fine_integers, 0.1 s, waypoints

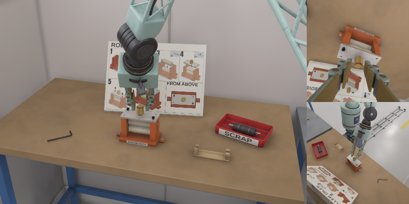R 643 -545 157, 16 -52 -84, 96 26 2, 36. Camera 301 474 721, 25 -85 -46, -96 -28 0
64339,-54534,15681,16077,20973,-4525,3648

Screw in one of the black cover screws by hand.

63818,-54383,16617,17970,20054,-4283,3509
